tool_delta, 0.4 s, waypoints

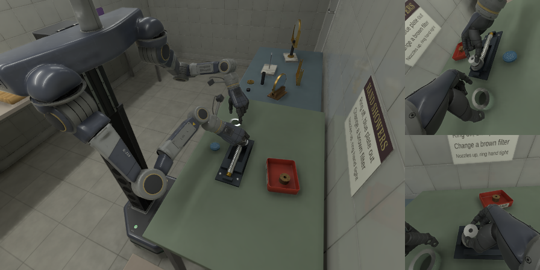R 133 627 641, 41 77 49, 78 0 -63, 18, tips 14 24 124, 14 69 125, 6 45 63, -10 43 56, -22 42 51. L 123 628 776, 0 100 0, -41 0 91, 51, tips 15 -2 124, 15 -92 126, 7 -44 74, -10 -41 66, -22 -39 59. Base. Camera 702, -4 69 72, 100 6 0

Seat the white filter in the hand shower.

R493501508500500500485t504534487i506468487m500500500r500500500l501499501 L500500500500500500501t500500500i500500500m500500500r500500500l501500499 B500500500
